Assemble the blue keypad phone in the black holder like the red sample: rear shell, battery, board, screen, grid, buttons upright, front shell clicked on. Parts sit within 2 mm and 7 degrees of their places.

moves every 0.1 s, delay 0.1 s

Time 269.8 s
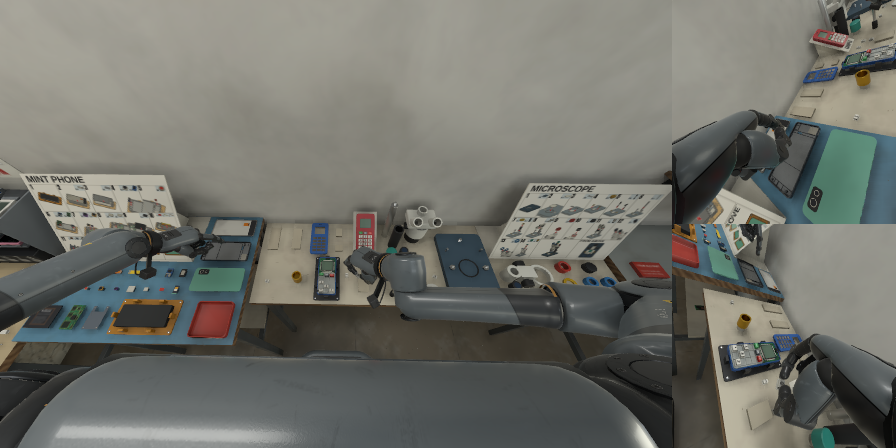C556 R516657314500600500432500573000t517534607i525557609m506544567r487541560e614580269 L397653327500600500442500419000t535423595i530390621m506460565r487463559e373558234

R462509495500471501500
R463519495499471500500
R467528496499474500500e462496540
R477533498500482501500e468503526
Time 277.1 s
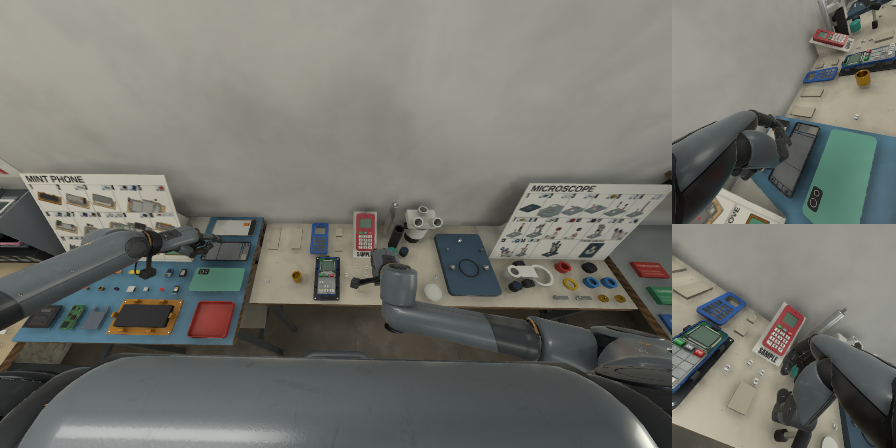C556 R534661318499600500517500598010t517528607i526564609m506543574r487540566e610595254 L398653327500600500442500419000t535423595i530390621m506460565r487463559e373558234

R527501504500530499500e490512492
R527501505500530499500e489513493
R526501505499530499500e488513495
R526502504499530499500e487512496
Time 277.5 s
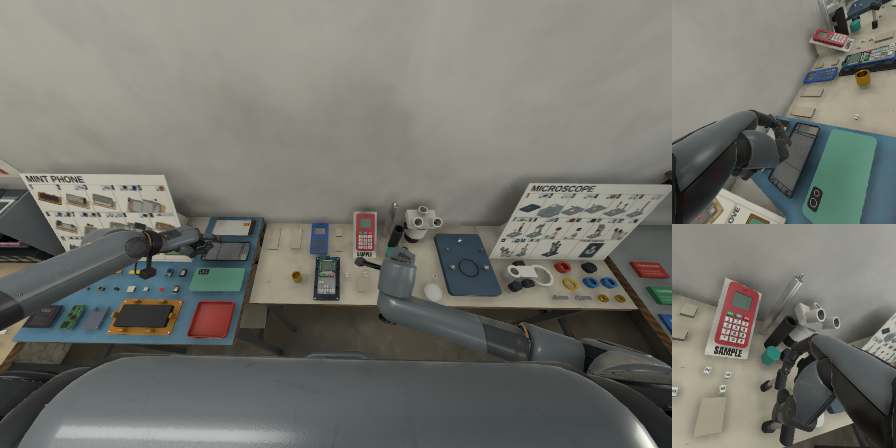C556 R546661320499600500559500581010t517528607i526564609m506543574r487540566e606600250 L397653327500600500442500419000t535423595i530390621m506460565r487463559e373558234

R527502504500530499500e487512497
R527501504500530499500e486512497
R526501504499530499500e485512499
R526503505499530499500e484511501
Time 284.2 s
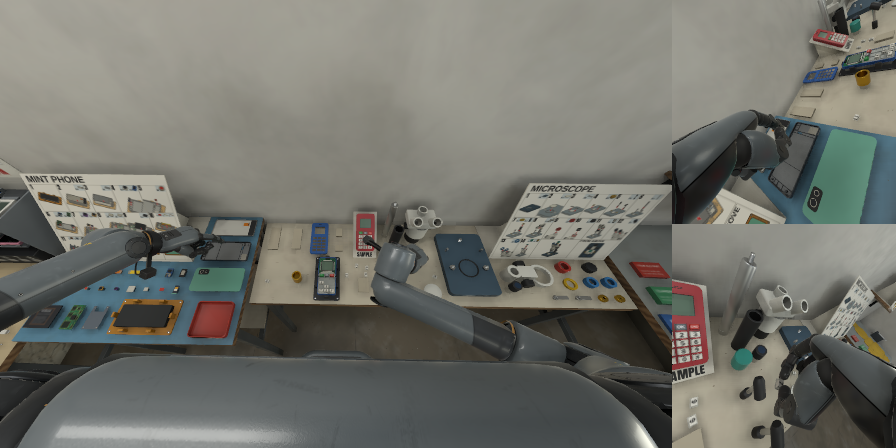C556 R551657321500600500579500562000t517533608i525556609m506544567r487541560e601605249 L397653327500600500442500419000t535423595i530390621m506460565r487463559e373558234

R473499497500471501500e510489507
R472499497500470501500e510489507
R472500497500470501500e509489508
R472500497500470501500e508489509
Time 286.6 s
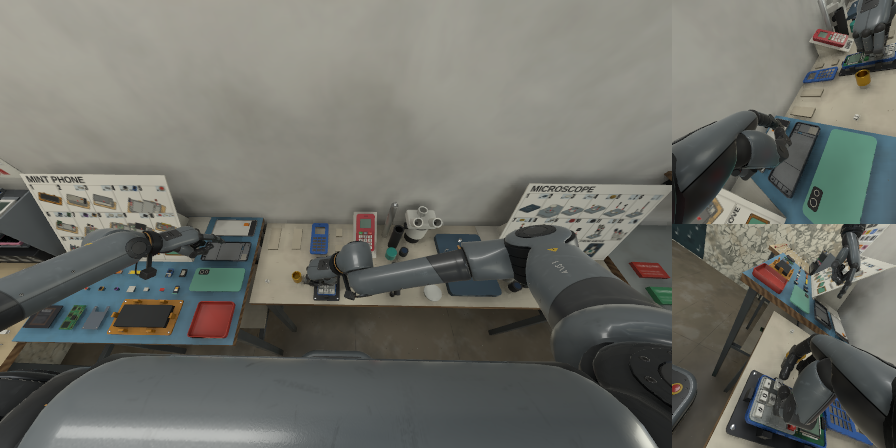C556 R488676315501600500402501518000t517533608i525556609m506544567r487541560e588585293 L397654327500600500442500419000t535423595i530390621m506460565r487463559e373558234

hold
R500499500
hold
R501500500500498501500
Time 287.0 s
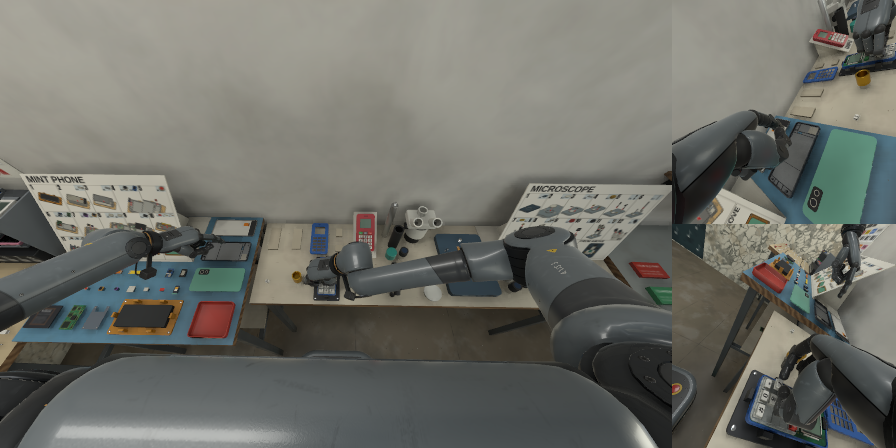C556 R489676315501600500402501518000t517533608i525556609m506544567r487541560e588586293 L398654327500600500442500419000t535423595i530390621m506460565r487463559e373558234

R502502500
R501504500
R500505499499499500500
R500505500
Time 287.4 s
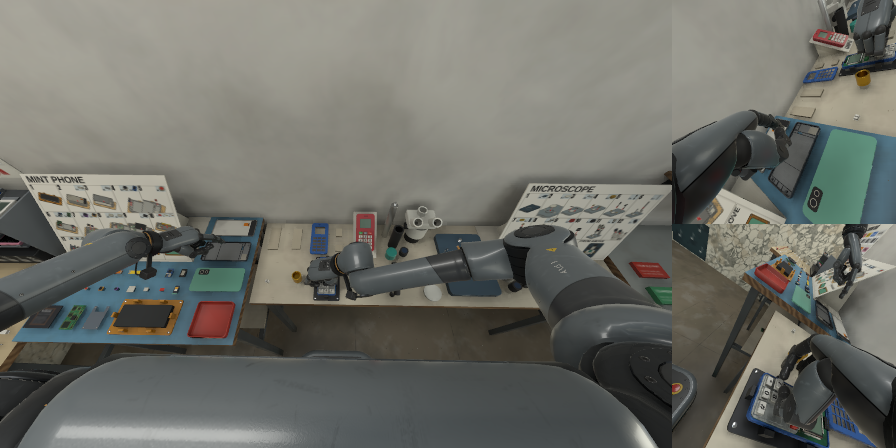C556 R489678315500600500401500516000t517533608i525556609m506544567r487541560e588585293 L397654327500600500442500419000t535423595i530390621m506460565r487463559e373558234

R500504500500500500500
hold
hold
R501500500
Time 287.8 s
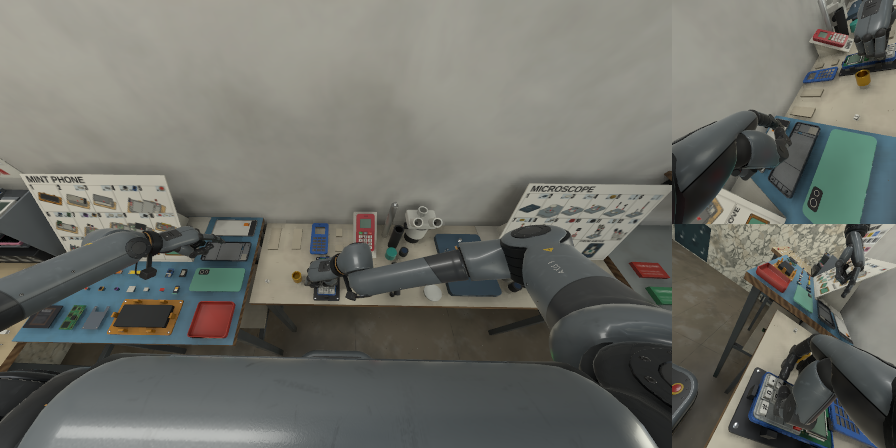C556 R489679315500600500401500516000t517533608i525556609m506544567r487541560e587586293 L398654327500600500442500419000t535423595i530390621m506460565r487463559e373558234

hold
Rt500502499i500497498
Rt500501500i500499500
R500500500t500499500i500501500
Rt500498500i500502500
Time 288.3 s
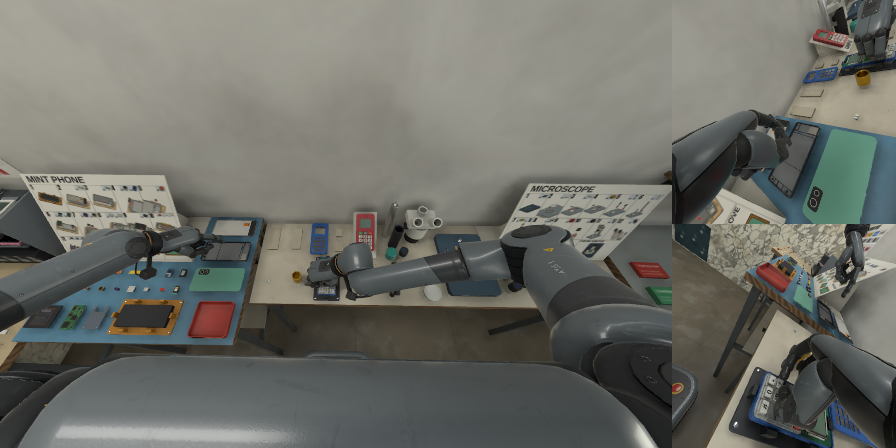C556 R489679315500600500401500516000t517533608i525556609m506544567r487541560e587586293 L398654327500600500442500419000t535423595i530390621m506460565r487463559e373558234

Rt500497500i500503500
Rt500497500i500505500m500500502r500500502
Rt500499500m500500505r500499504
Rm500500506r500499505
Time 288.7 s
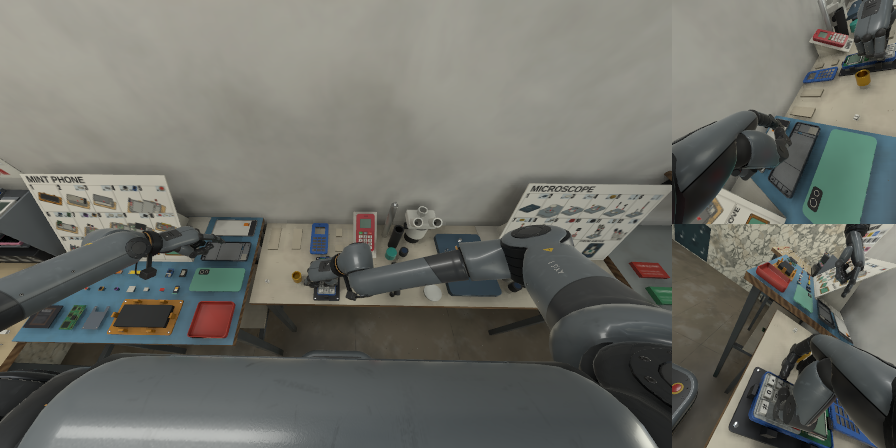C556 R489679315500600500401500516005t517530608i525560609m506543568r487541561e587586293 L397654327500600500442500419000t535423595i530390621m506460565r487463559e373558234

Rt500501500m500500505r500499504
Rr500500503
hold
hold
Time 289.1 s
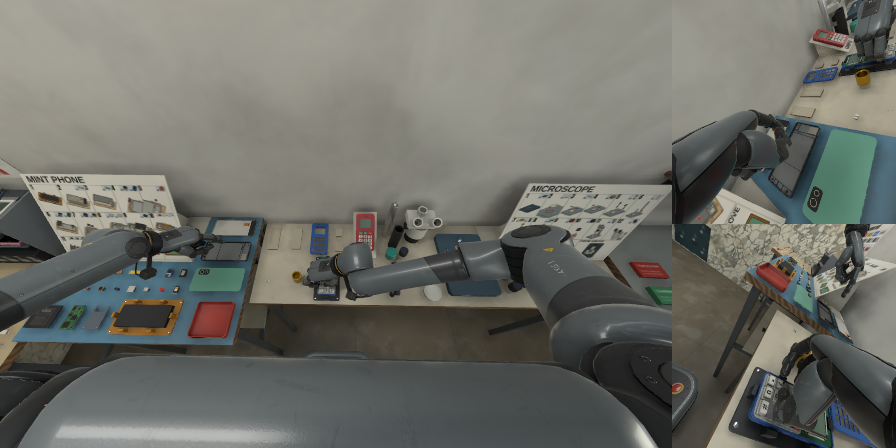C556 R489679315500600500401500516005t517531608i525561609m506543574r487540566e587586293 L397654327500600500442500419000t535423595i530390621m506460565r487463559e373558234

Lt500501502
Rm500500501 Lt499515515i500501501m500500501r500499501
Lt493547530i500503502m500499505r500499503
Lt488574528i500504503m500499506r500499504
Lt485573514m500497508r500499505
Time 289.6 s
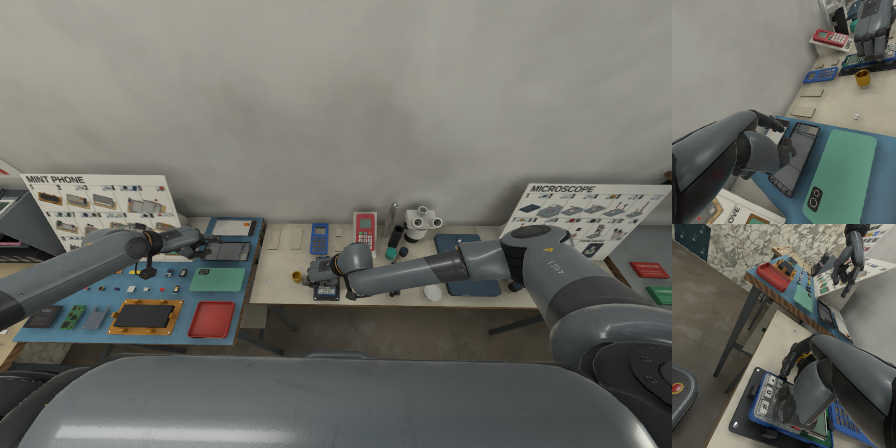C556 R489679315500600500401500516005t517531608i525561609m506543575r487540566e587586293 L397654327500600500442500419006t533448617i529391622m506459567r487462561e373558234

Lt487550499i500503501m500497506r500498504
Lt492525495r500498504
hold
hold
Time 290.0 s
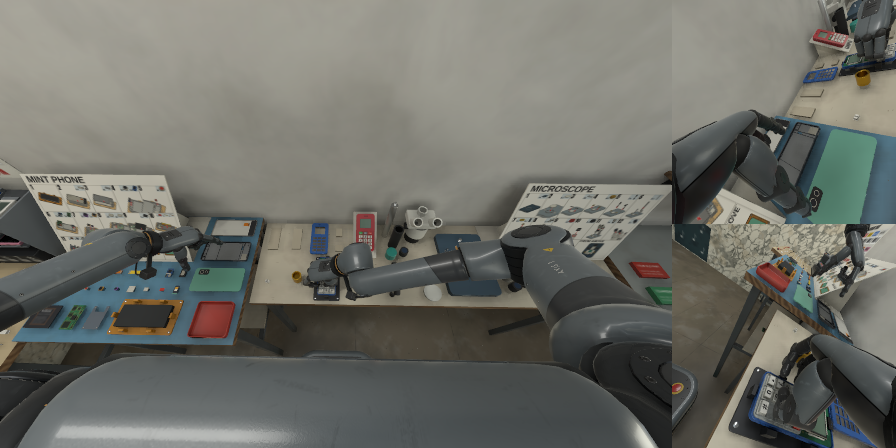C556 R489679315500600500401500516005t517531608i525561609m506543575r487540566e587586293 L398654327500600500442500419068t518510623i529395623m506456574r487460566e373558234

R502492500 L504502499500505500500t499493501i499506501
R506484501500502500500 L508504498501510501500t500489501i499513501
R518480502500505500500 L512505498502516501500t500489501i499516498
R531480502500508500500e531485488 L516507497502521501500t500490498i499514493
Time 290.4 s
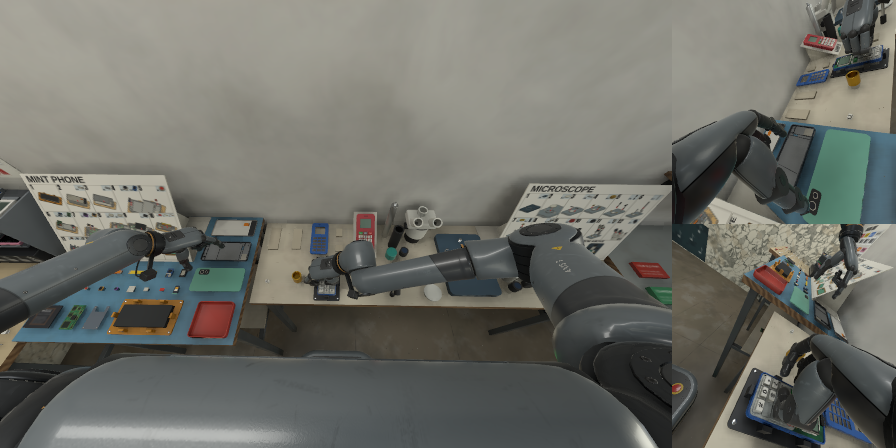C556 R491674315500600500402500518005t517531608i525561609m506543575r487540566e590584293 L400655327499600501434500425057t517504623i528404625m506456575r487460567e373560235

R542484504500510500500e536485481 L519508496502525501500t500489493i499513487
R547488505500511500500e537487474 L520509495502527502500t500486485i499512487
R549490505500512500500e536485471 L521510496503527501500t500488486i499511491
R550491505500513500500 L520510496503527501500t500490490i499510496
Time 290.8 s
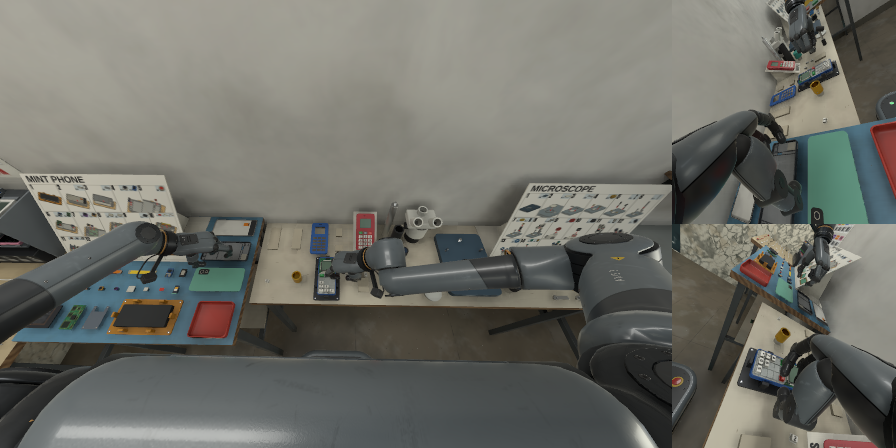C556 R507668317500600500405500531005t517531608i525561609m506543575r487540566e604578285 L407658325498600504413500451036t518491617i527421613m506456575r487460567e375567237

R550491505499513500500 L520510495502528500500t500490496i499510499
R550491505499512500500 L520510496502528500500t500490499i499511500
R549491505500512500500 L520511496503528500500t500489500i500505500
R550492505500512500500 L520511496503528500500i500505500
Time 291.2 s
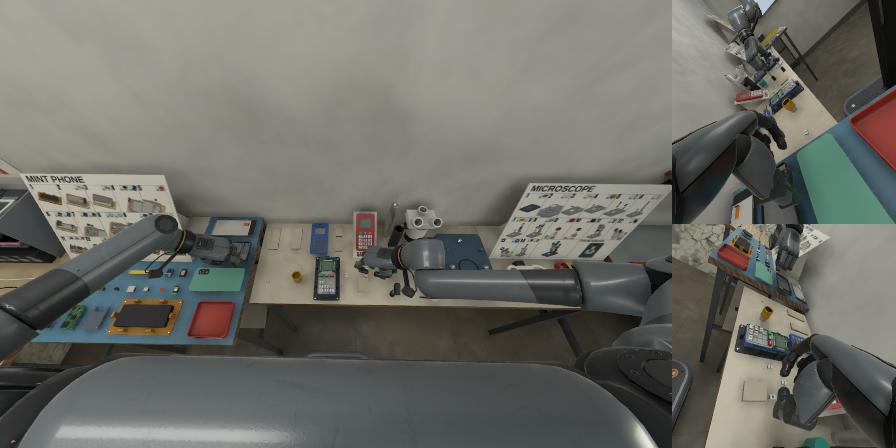C556 R531663319499600500414500550005t517531608i525561609m506543575r487540566e618570272 L417663323501600509400502496015t518477608i526435609m506456575r487460567e378576243

R551492505500513500500 L520510496503527500500t500497500i500501500
R549491504500513500500 L520509496502527499500t500502499i499507498m500500499r500500499
R549491504500512499500 L520510495502528499500t500504500i500501500m500500501r500499500
R549492505500512499500 L519511496502527499500t500498500r500500501
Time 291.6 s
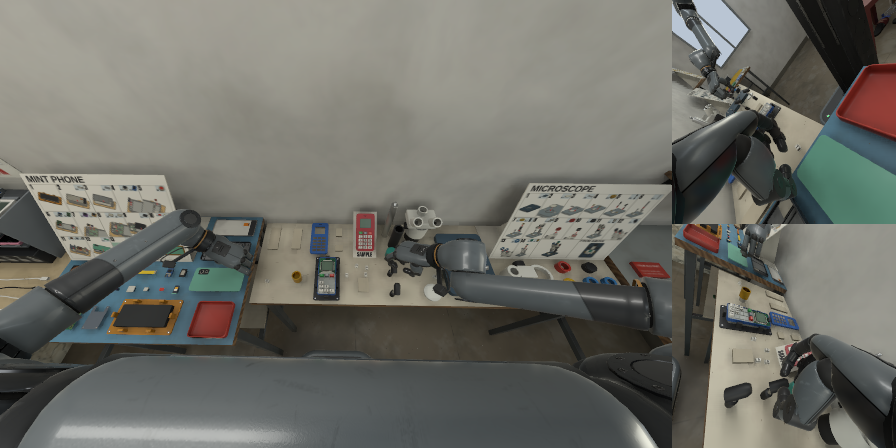C556 R553659321499600500425499566005t517531608i525561609m506543575r487540566e625560259 L426668322507599511408503538008t518472607i525440608m506456574r487460566e382583251

R550492506500513500500 L520511496502527498500t501493498i500504498m500500499r500500499
R549492505500512500500 L520510497502528498500t500499500i500499501m500500499r500501500
R543493504500510500500 L520511497501527498500t500499499i500501499
R535494503500509500500 L519514497501526499500t499501501i500496502m500500501
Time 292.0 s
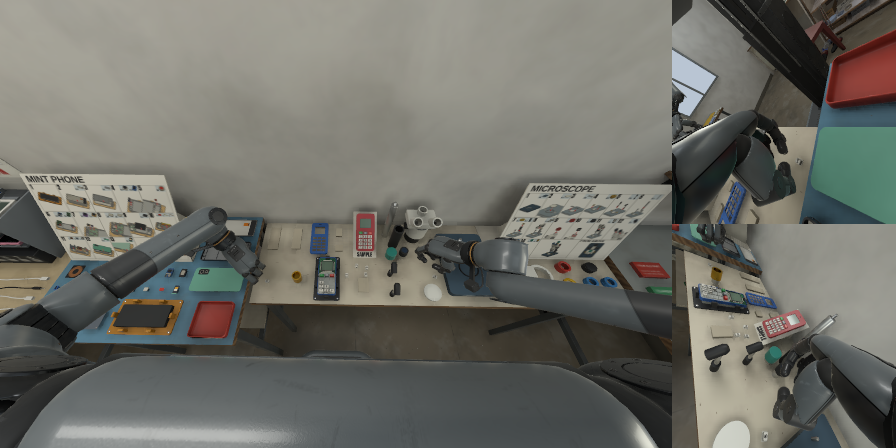C556 R575655323500600500438499578005t517531608i525561609m506543575r487540566e628550249 L435672320515598510432503573005t518470607i525441608m506456574r487460566e387588260

R525496502500507499500 L517519497501523499500
R515497502500504499500 L513521498501518499500i500498501
R507499501 L507518499500511499500
L503514499
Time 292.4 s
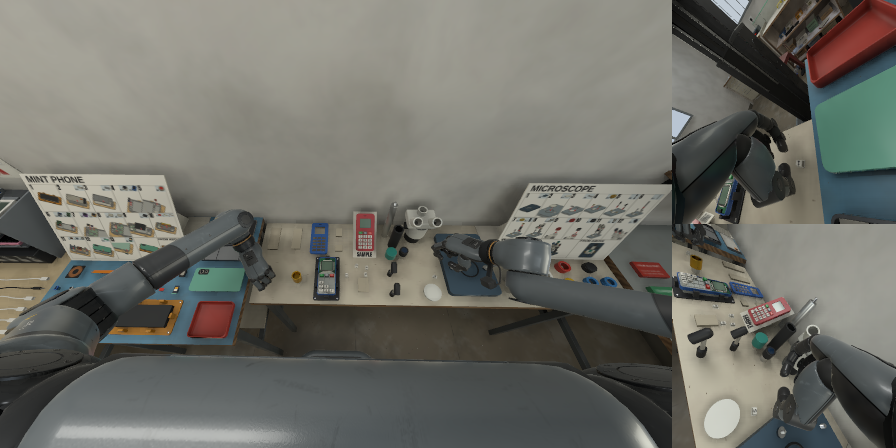C556 R584653324500600501445500583005t517531608i525561609m506543575r487540566e628546245 L441681319520598505458504591006t517470608i525438609m506456575r487460567e395593268

L501508499
hold
L500500500501500500500
hold
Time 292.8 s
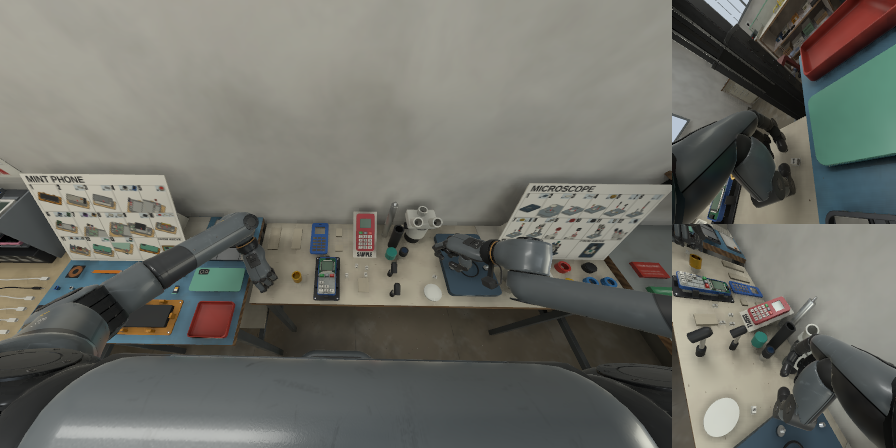C556 R585653324500600501445500583005t517531608i525561609m506543575r487540566e629546245 L442684318520598505460504591007t517470608i525438609m506456575r487460567e398595270

L499500500
L499502500500501500500
L499504499500503500500
L500505499
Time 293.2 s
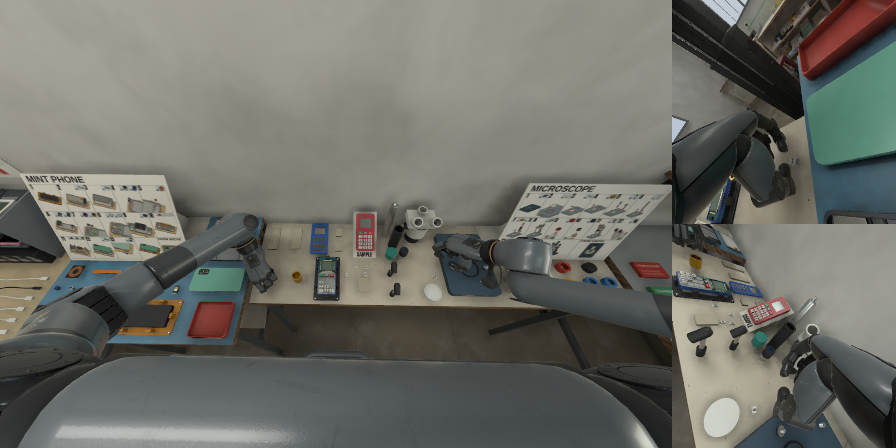C556 R585653324500600500445500583005t517531608i525561609m506543575r487540566e629546245 L442684318520598505461504592007t517470608i525438609m506456575r487460567e398595269

L500505500
L500506500
L500506500
L500505500
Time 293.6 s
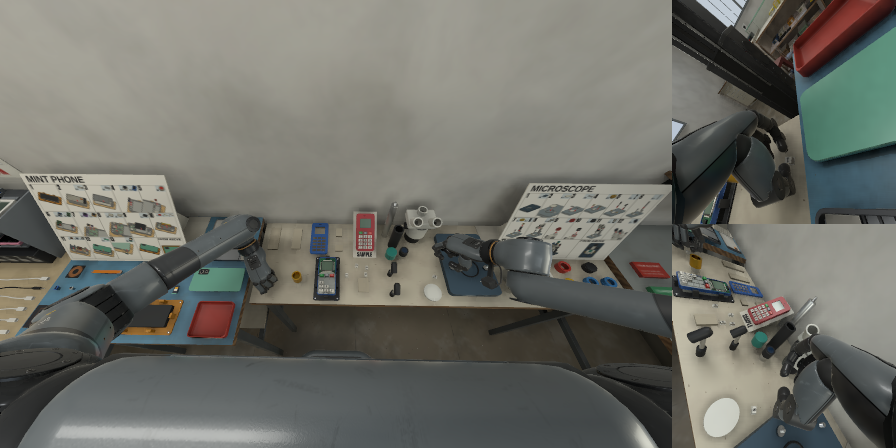C556 R585653324500600501445500583005t517531608i525561609m506543575r487540566e629546245 L442687318520598504462504593007t517470608i525438609m506456575r487460567e399596270

L500505500
L500506500
L500506500
L500499500
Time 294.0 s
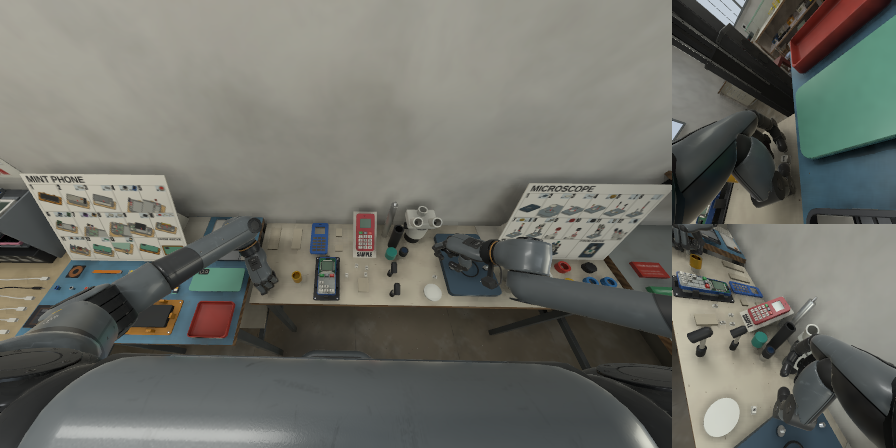C556 R585653324500600501445500583005t517531608i525561609m506543575r487540566e629546245 L442689318520598504462504593006t517470607i525438608m506456575r487460567e400597271

hold
hold
hold
hold
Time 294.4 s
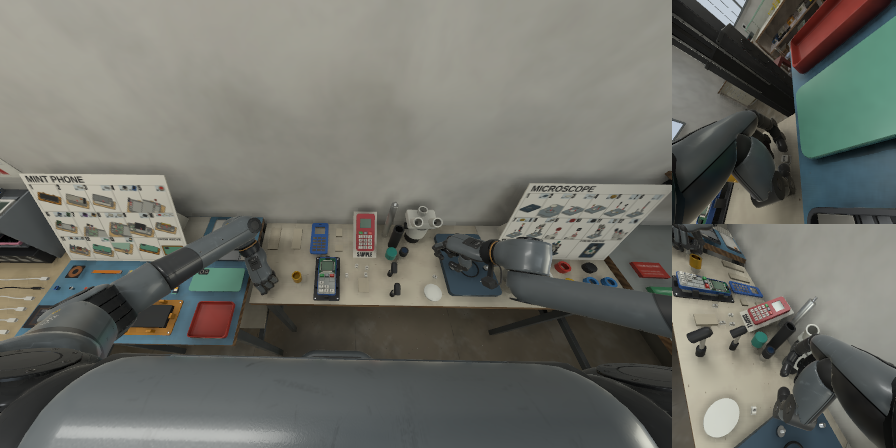C556 R585653323500600500445500583005t517531608i525561609m506543575r487540566e629546245 L442688318520598504462504593007t517470607i525438609m506456575r487460567e400597270

hold
L500499500
L500498500
hold
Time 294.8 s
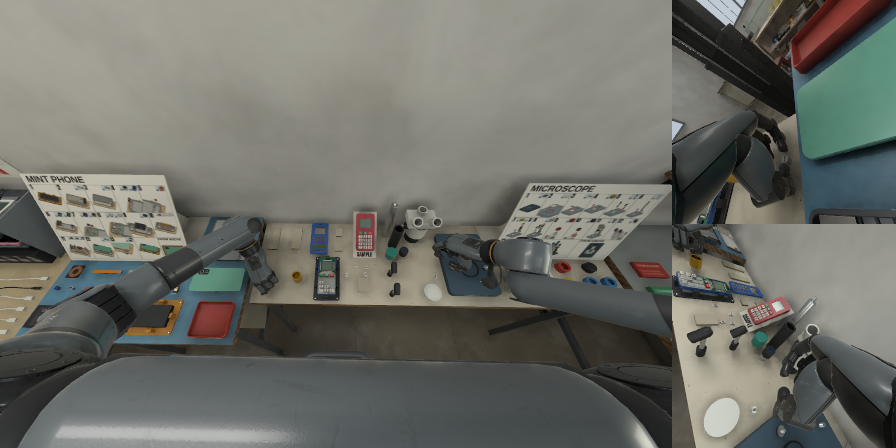C556 R585653323500600501445500583005t517531608i525561609m506543575r487540566e629546245 L442688318520598505462504593007t517470607i525438609m506456575r487460567e400597270

hold
hold
Lt500495500i499505500
hold
Lt500495500i499505500
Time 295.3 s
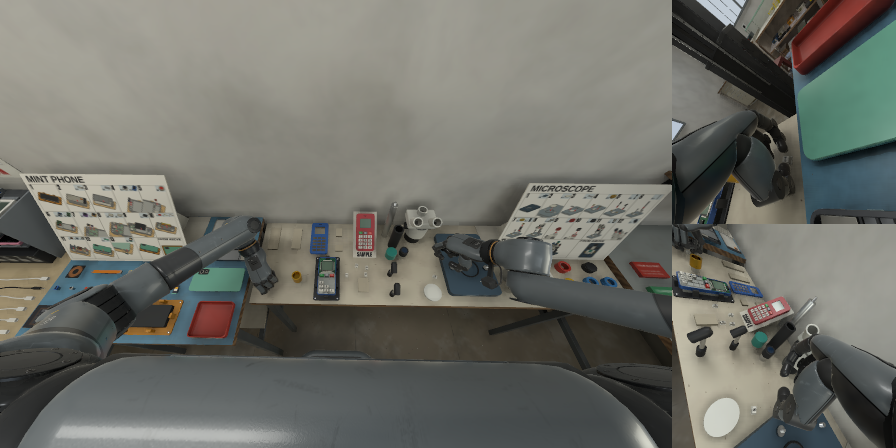C556 R585653324500600501445500583005t517531608i525561609m506543575r487540566e629546245 L442688318520598504462504592005t517469607i525438609m506456575r487460567e400597270

Lt500497500i499505500
Lt500498500i499505500
Lt500498500i499505500
Lt501500499i500502498
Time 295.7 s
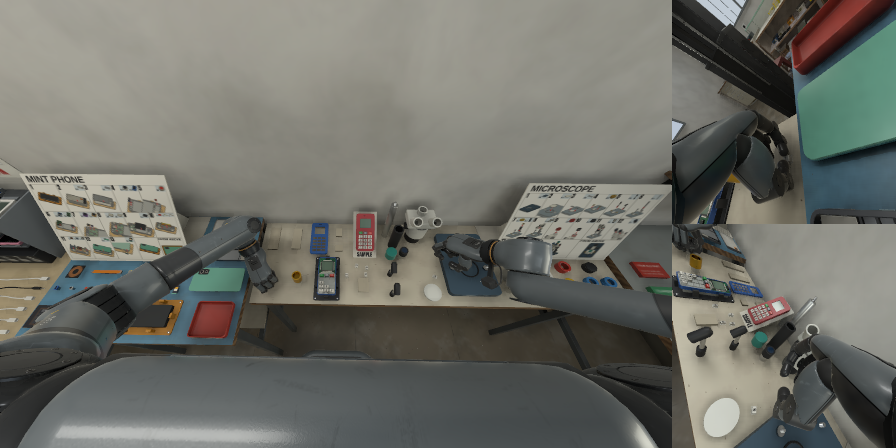C556 R585653324500600500445500583005t517531608i525561609m506543575r487540566e629546245 L442688318520598504462504593000t517465608i525445610m506456575r487460567e400597270

Lt501498498i500502497m500500497r500500498
Lr500500497
Lt501496499i500504499m500500497
Lt500496499m500500497r500500497
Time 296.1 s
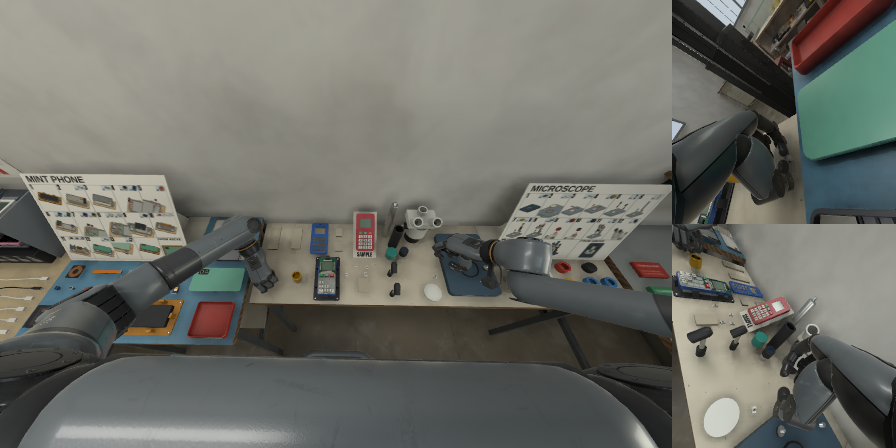C556 R585653323500600500445500583005t517531608i525561609m506543575r487540566e629546245 L442688318520598504462504593000t517465607i525445608m506456572r487460565e400597270

Lm500500497r500500497
L500499500m500500497
L500498500
L500496500i500503498m500500498r500499498
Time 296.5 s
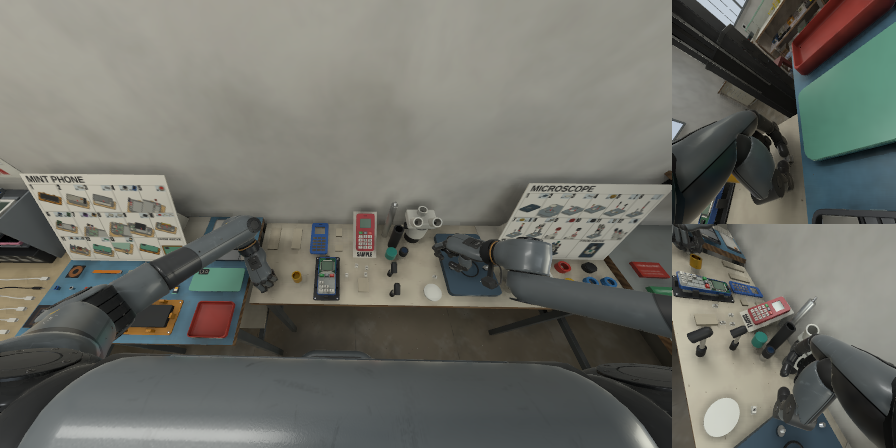C556 R585653324500600501445500583005t517531608i525561609m506543575r487540566e629546245 L442687318520598505462504592000t517465608i525446609m506456569r487460561e399597270

L500493500
L500491500
L504484499500501500500
L510474499500502500500
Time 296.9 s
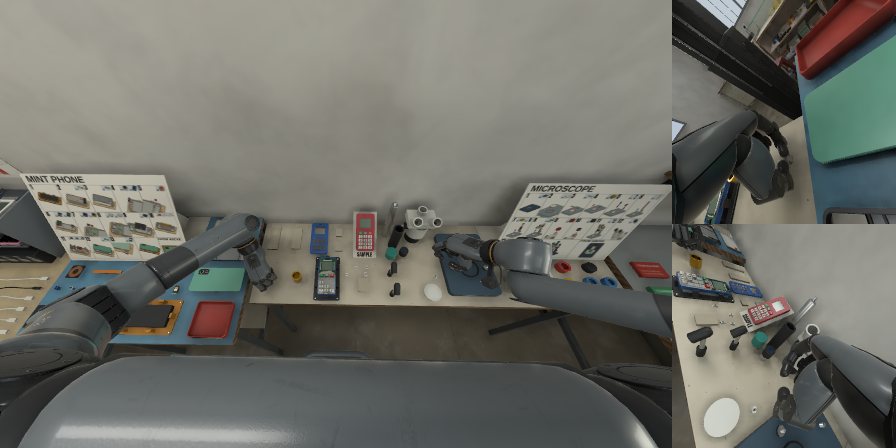C556 R585653323500600500445500583005t517531608i525561609m506543575r487540566e629546245 L442684318520598505462503593000t517465608i525446609m506456568r487459560e398596270

L519469500500503500500
L531471500500504500500
L539478499500505500500
L544485499500506500500
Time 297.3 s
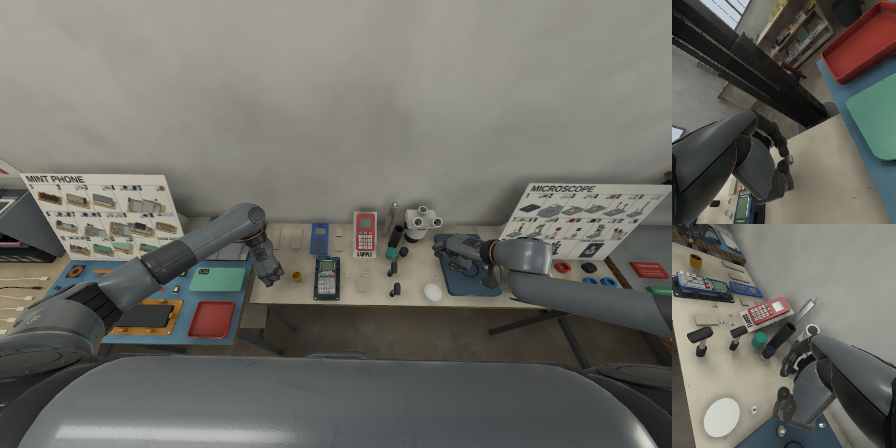C556 R585653324500600501445500583005t517531608i525561609m506543575r487540566e629546245 L450673318520598504466503594000t517465608i525446609m506456568r487459560e396593270

L546491500499507500500
L546495500499507500500
L546499500500507500500
L546504499500507500500
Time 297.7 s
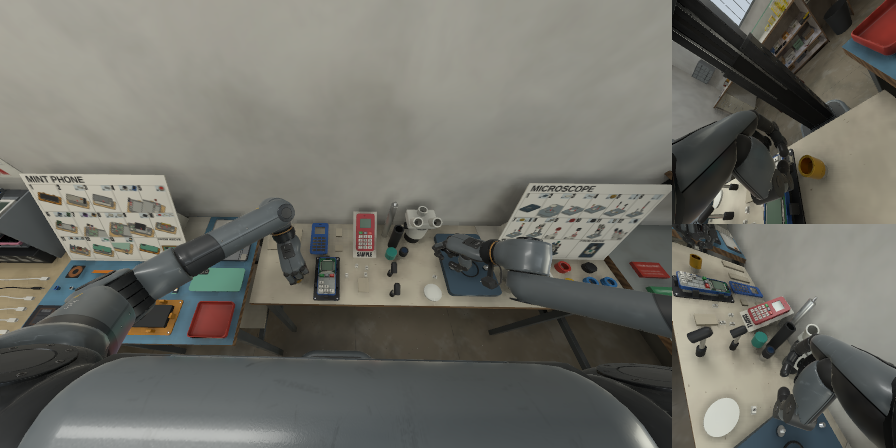C556 R585653323500600500445500583005t517531608i525561609m506543575r487540566e629546245 L473668318520598501477504597000t517465608i525446609m506456568r487459560e405597277

L540510499500506500500
L529517499501504499500
L517519500501502499500
L507515500
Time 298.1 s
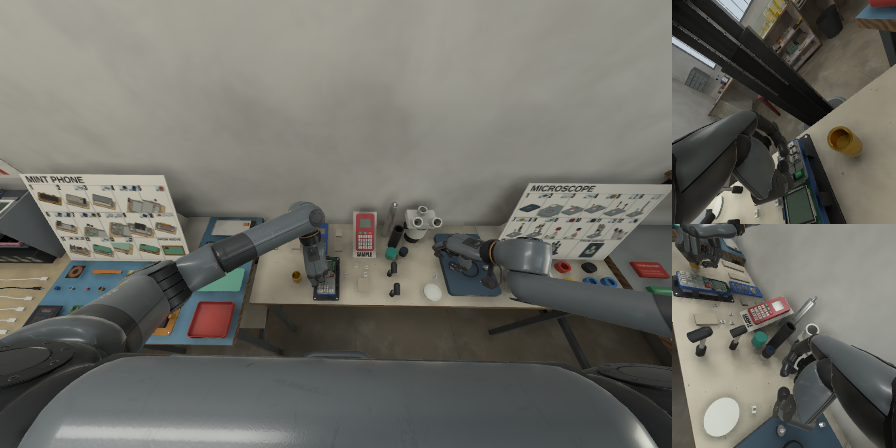C556 R585653323500600500445500583005t517531608i525561609m506543575r487540566e628546245 L487673317521598500485504599000t517465608i525446609m506456568r487459560e418601284

L501509500
hold
L500501500
hold
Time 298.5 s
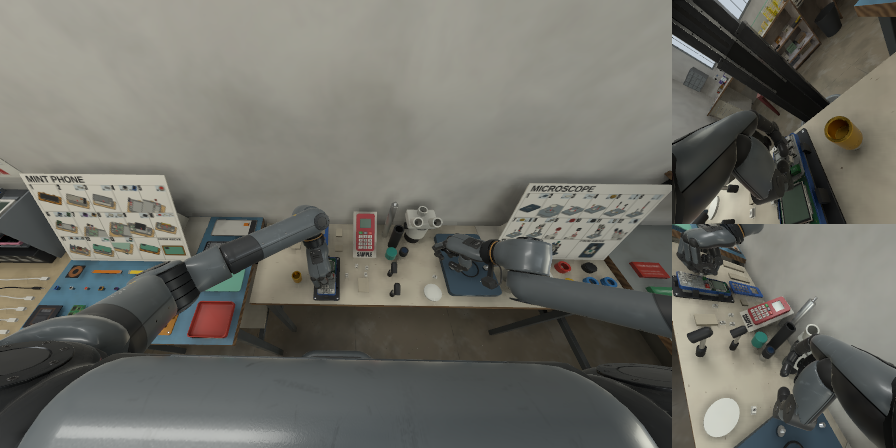C556 R585653323500600500445500583005t517531608i525561609m506543575r487540566e629546245 L489677318521598500485503599000t517465608i525446609m506456568r487459560e421602284

hold
L500501498500499500500
L500504497499498501500
L500505498
L500505500500499500500
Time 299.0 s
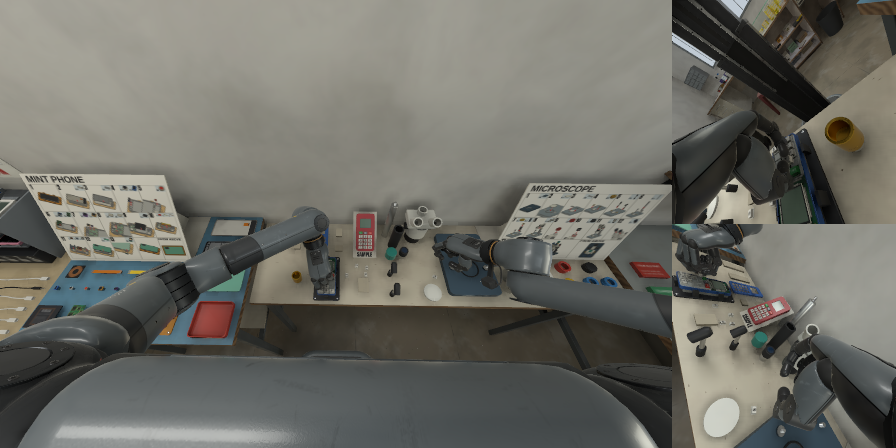C556 R585653323500600500445500583005t517531608i525561609m506543575r487540566e629546245 L489678317520598500484504599000t517465608i525446609m506456568r487459560e422602284

L500505500
L500504500
hold
L500502500
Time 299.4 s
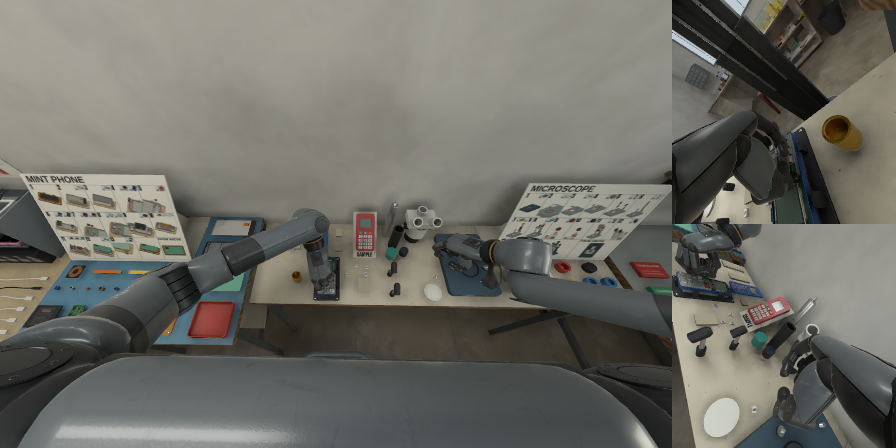C556 R585653324500600501445500583005t517531608i525561609m506543575r487540566e629546245 L489680317520598500483504598000t517465608i525446609m506456568r487459560e422602283

hold
hold
L500500500
hold
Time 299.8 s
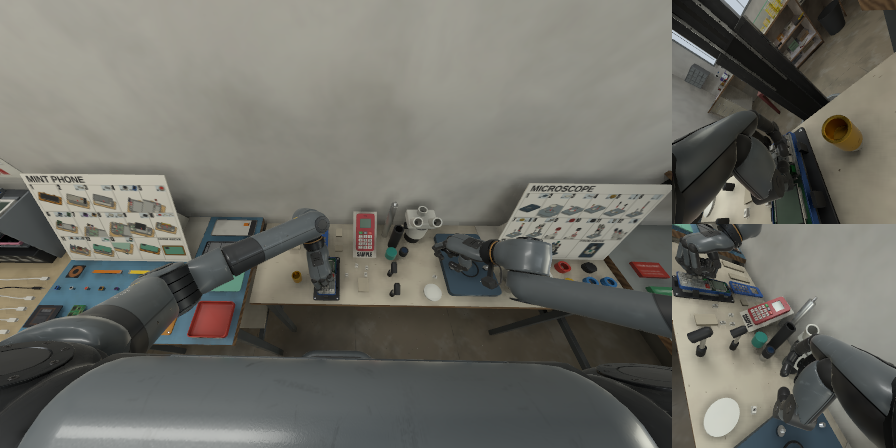C556 R585653324500600501445500583005t517531608i525561609m506543575r487540566e629546245 L489680317520598500483504598000t517465608i525446609m506456568r487459560e422602284

hold
hold
L500500500
hold
hold
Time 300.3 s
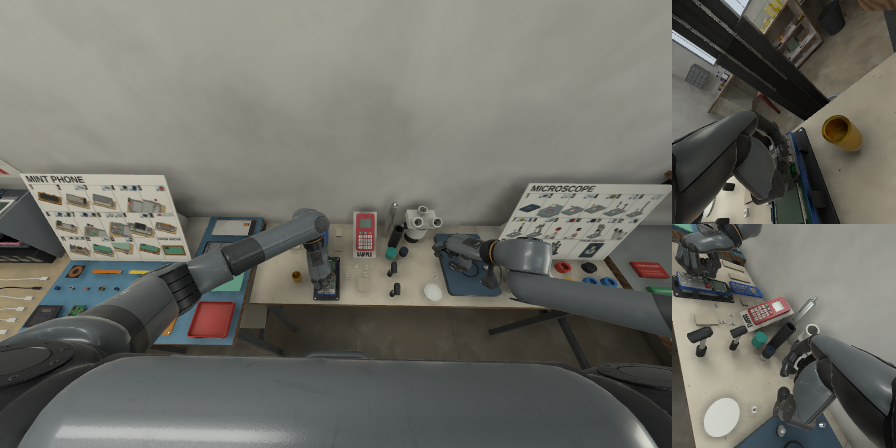C556 R585653324500600501445500583005t517531608i525561609m506543575r487540566e629546245 L489680317520598500483504598000t517465608i525446609m506456568r487459560e422602284

hold
Lt501497498i500502499r500499500
Lt500499500i500501500r500499500
Lt500501500i500499500r500501500
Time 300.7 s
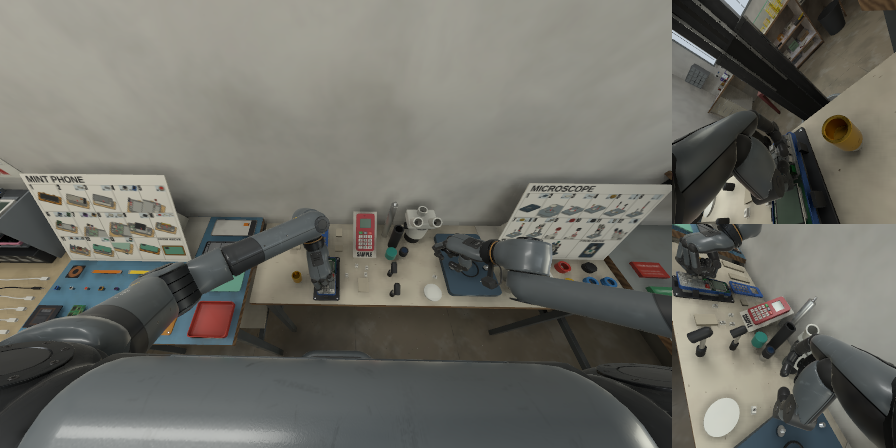C556 R585653324500600501445500583005t517531608i525561609m506543575r487540566e629546245 L489680317520598500483504598000t517465608i525446609m506456568r487459560e422602284

Lt500502500i500498500r500501500
Lt500503500i500497500
Lt500503500i500497500
Li500497500
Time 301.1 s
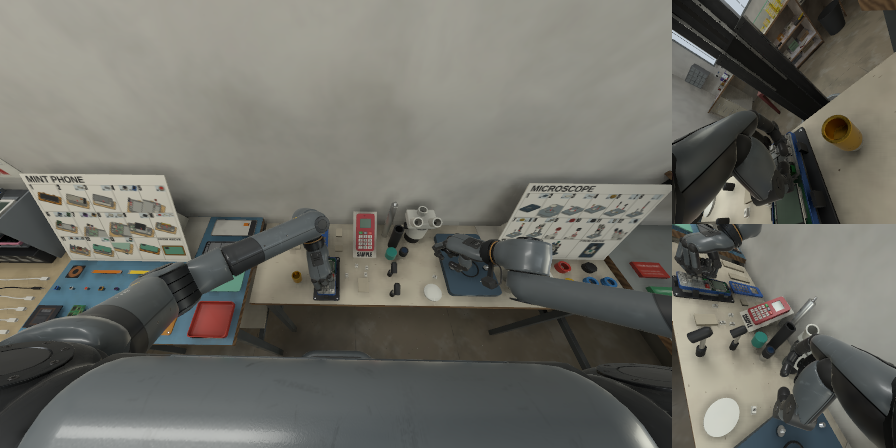C556 R585653323500600500445500583005t517531608i525561609m506543575r487540566e629546245 L489680317520598500483504598001t517467608i525444609m506456568r487460560e422602283

Li500497500
Lt500501500i500499500
Li500499500
hold
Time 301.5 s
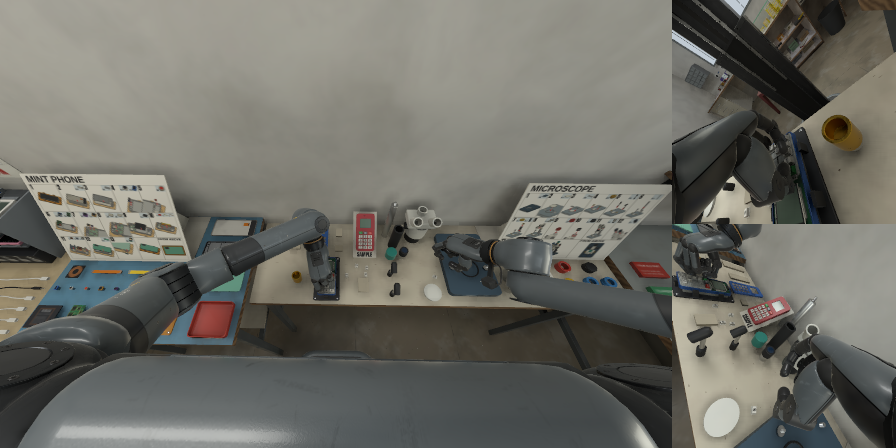C556 R585653324500600501445500583005t517531608i525561609m506543575r487540566e629546245 L489680317520598500483504598003t517469608i525441609m506456568r487460560e422602283

hold
hold
R500502500501504499500 L498492500500499500500t500499500i500499500m500500503r500500503
R500505500501509498500 L494485500500496500500m500500505r500500505
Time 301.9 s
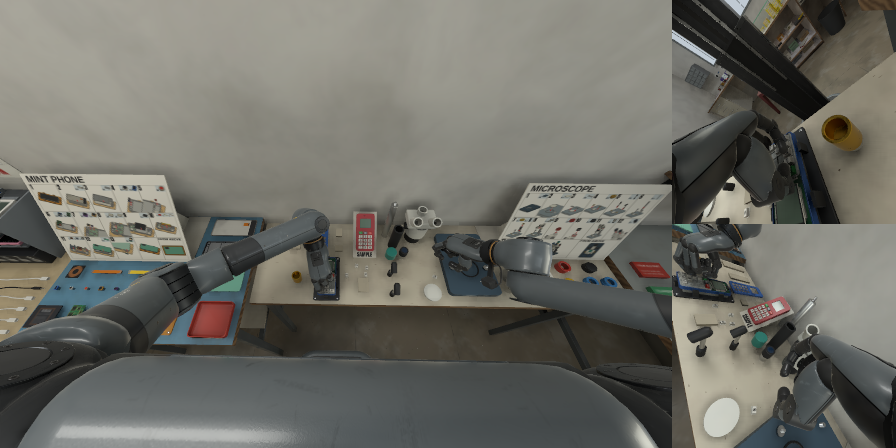C556 R585653323500600500445500583005t517531608i525561609m506543575r487540566e629546245 L489680317520598500483504598004t517469608i525441609m506456568r487460560e422602283

R500508498502514497500 L484481501500488501500t501498500m500500506r500500505
R500508499503518496500 L473482502499481502500r500500504
R501510499503522495500 L465485503499476502500
R501511500503524494500 L463489503499473501500m500500501
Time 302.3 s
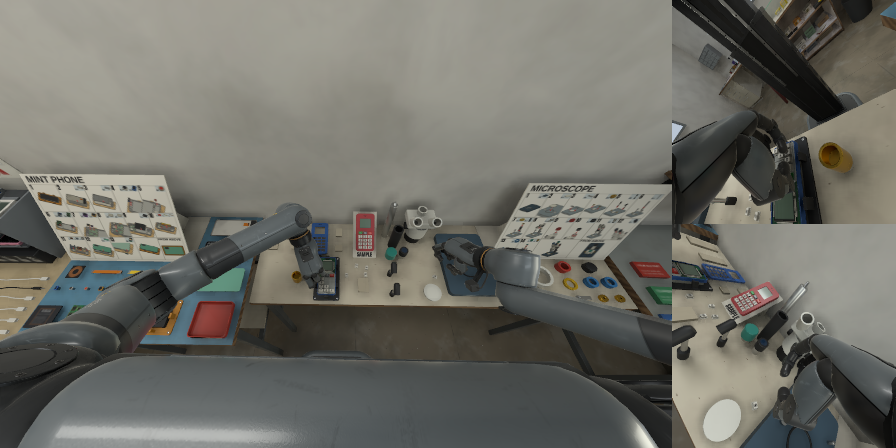C556 R585657323504600503462499593005t517531608i525561609m506543575r487540566e628555238 L482672318518598503466503594003t517467608i525440609m506456573r487460565e412601279

R501513500502524494500 L462492504499471502500m500500501r500500501
R501513500502524494500 L462492504499471502500
R501513501501524493500e487538498 L462492504498472501500
R500513501500524493500e485538503 L462493504498473501500
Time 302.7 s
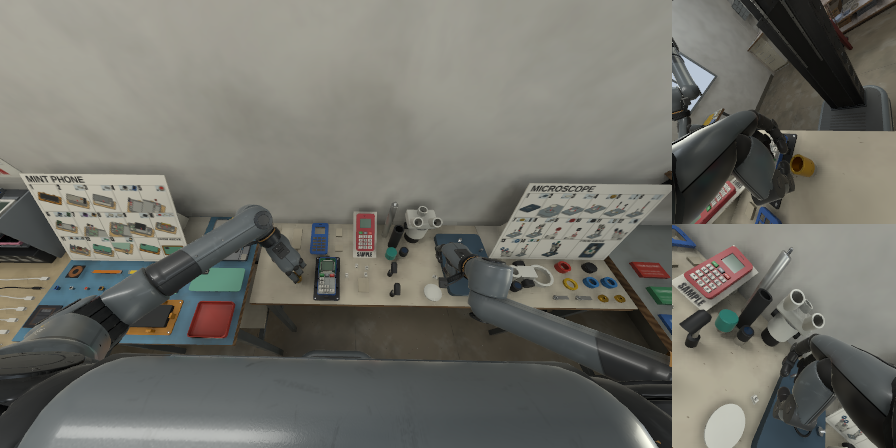C556 R586662323515599502503497600005t517531608i525561609m506543575r487540566e625571232 L464667320512599509426503568002t517467608i525440609m506456575r487460566e398598266

R500513501500524493500e482538505 L461493504498472502500
R500513501499524493500e479537507 L462493504498472501500
R500512501499524493500e477536511 L463492504498472501500
R500513501498524493500e476534514 L463492504498472501500
